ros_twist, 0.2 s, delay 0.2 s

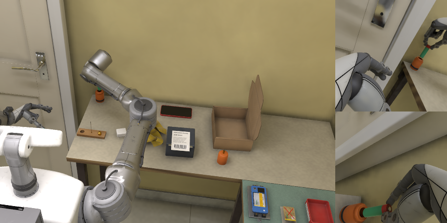R 863 11 134, 37 -21 -91, 57 82 4, 5, tips 16 36 134, 18 64 135, 7 48 68, -11 47 60. L 632 192 53, 15 -85 -50, -99 -17 0, 104, tips 9 10 133, 26 -112 135, 7 -113 135, -11 -43 71. Base. Camera -602 -423 1241, 76 5 -65, 12 -99 6

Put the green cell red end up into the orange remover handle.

right_twist: {linear: {x: -0.001, y: -0.002, z: -0.035}, angular: {x: 0.00, y: 0.00, z: 0.00}}
right_gripper: {position: 0.000}
right_thumb: {thumb_x: 0.000, thumb_y: 0.000, thumb_z: 0.000}
right_index: {index_x: 0.000, index_y: 0.000, index_z: 0.000}
right_middle: {middle_x: 0.000, middle_y: 0.000, middle_z: 0.000}
right_ring: {ring_x: 0.000, ring_y: 0.000, ring_z: 0.000}
left_twist: {linear: {x: 0.000, y: 0.000, z: 0.000}, angular: {x: 0.00, y: 0.00, z: 0.00}}
left_gripper: {position: 0.104}
left_thumb: {thumb_x: 0.000, thumb_y: 0.000, thumb_z: 0.000}
left_index: {index_x: 0.000, index_y: 0.000, index_z: 0.000}
left_middle: {middle_x: 0.000, middle_y: 0.000, middle_z: 0.000}
left_ring: {ring_x: 0.000, ring_y: 0.000, ring_z: 0.000}
cmd_vel: {linear: {x: 0.000, y: 0.000}, angular: {z: 0.00}}
